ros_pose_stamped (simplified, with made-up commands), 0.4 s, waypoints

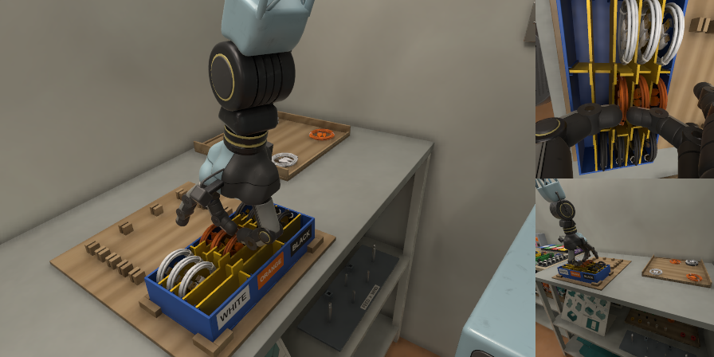R 536 155 952, 20 2 -98, 97 12 21, 4, tips 0 -15 158, 30 95 176, 0 12 160, -30 95 176. Base. Camera 136 476 1339, 62 -62 -49, -73 -68 -5
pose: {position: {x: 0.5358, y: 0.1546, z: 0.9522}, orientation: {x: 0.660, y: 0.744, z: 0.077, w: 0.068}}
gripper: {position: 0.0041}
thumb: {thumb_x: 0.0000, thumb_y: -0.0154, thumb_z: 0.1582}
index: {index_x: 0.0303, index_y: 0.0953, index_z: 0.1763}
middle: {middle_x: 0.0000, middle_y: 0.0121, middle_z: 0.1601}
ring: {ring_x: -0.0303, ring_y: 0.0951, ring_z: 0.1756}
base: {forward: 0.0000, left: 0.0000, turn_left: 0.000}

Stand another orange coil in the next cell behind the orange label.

pose: {position: {x: 0.5355, y: 0.1542, z: 0.9464}, orientation: {x: 0.661, y: 0.744, z: 0.079, w: 0.068}}
gripper: {position: 0.0000}
thumb: {thumb_x: 0.0000, thumb_y: -0.0133, thumb_z: 0.1565}
index: {index_x: 0.0303, index_y: 0.0949, index_z: 0.1764}
middle: {middle_x: 0.0000, middle_y: 0.0088, middle_z: 0.1586}
ring: {ring_x: -0.0303, ring_y: 0.0951, ring_z: 0.1755}
